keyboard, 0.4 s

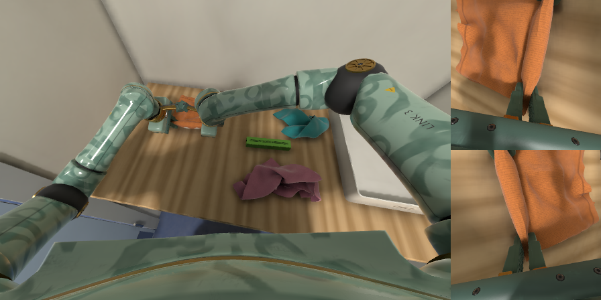R -63 484 386, -14 89 43, 10 -42 90, 10. L -196 485 399, 15 91 39, -10 41 -91, 10. Base. Camera 514, 0 87 50, 100 0 0

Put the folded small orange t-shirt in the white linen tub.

R> d2 r23 w5 k2 e1 j1 x5 L> d1 r23 w5 k2 e1 x5
